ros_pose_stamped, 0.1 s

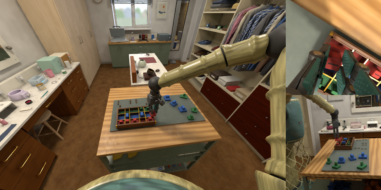R 641 -24 162, 0 -1 -100, -46 89 -1, 23. Base. Camera 135 7 718, 77 7 -63, 9 -100 0
pose: {position: {x: 0.6405, y: -0.0237, z: 0.1624}, orientation: {x: -0.236, y: 0.972, z: -0.003, w: 0.001}}
gripper: {position: 0.0230}
base: {forward: 0.0000, left: 0.0000, turn_left: 0.000}

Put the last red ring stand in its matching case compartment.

pose: {position: {x: 0.6324, y: 0.0235, z: 0.1522}, orientation: {x: -0.137, y: 0.991, z: 0.000, w: 0.005}}
gripper: {position: 0.0002}
base: {forward: 0.0000, left: -0.0002, turn_left: 0.000}
